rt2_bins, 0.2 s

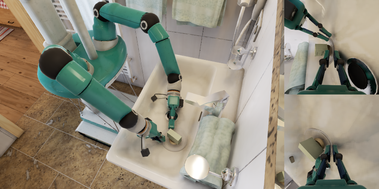R 585 -297 29, 41 22 -88, -81 -36 -47, 6. L 606 -218 25, 24 -91 -33, -19 29 -94, 12. Camera 736 -598 797, -34 51 -79, 90 41 -12

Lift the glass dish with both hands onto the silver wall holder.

0 128 128 129 129 128 128 255 128 128 128 129 128 127 233
